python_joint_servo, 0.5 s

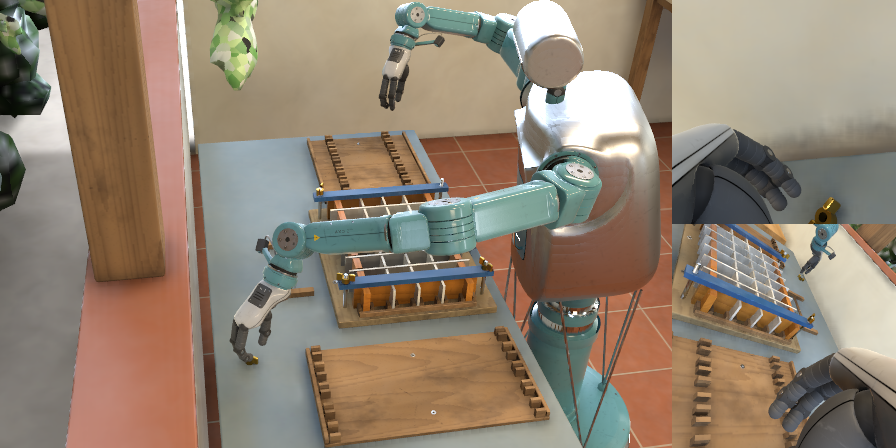R joints 109 82 -80 105 119 -76 -42, 464 -351 968, 0 0 -100, 41 91 0, 36, tips 15 21 124, 24 72 125, 6 72 125. L joints 114 42 -121 56 73 -63 81, 688 486 847, 0 -1 -100, -53 -84 0, 30, tips 15 -24 124, 24 -69 126, 6 -69 126. Torso joints 186. Base. Camera 439 1642 1933, 7 -82 -56, -100 -10 2
right.servo_j([1.896, 1.430, -1.396, 1.835, 2.075, -1.323, -0.732])
right.gripper.move(0.036)
right.move_thumb(0.015, 0.021, 0.124)
right.move_index(0.024, 0.072, 0.125)
right.move_middle(0.006, 0.072, 0.125)
left.servo_j([1.985, 0.728, -2.120, 0.971, 1.272, -1.101, 1.415])
left.gripper.move(0.030)
left.move_thumb(0.015, -0.024, 0.124)
left.move_index(0.024, -0.069, 0.126)
left.move_middle(0.006, -0.069, 0.126)
torso.move(0.186)
base.move(0.000, 0.000, 0.000)

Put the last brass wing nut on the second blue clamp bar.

right.servo_j([1.895, 1.430, -1.396, 1.835, 2.076, -1.323, -0.733])
left.servo_j([1.949, 0.696, -2.111, 0.918, 1.274, -1.081, 1.411])
left.move_thumb(0.016, -0.024, 0.125)
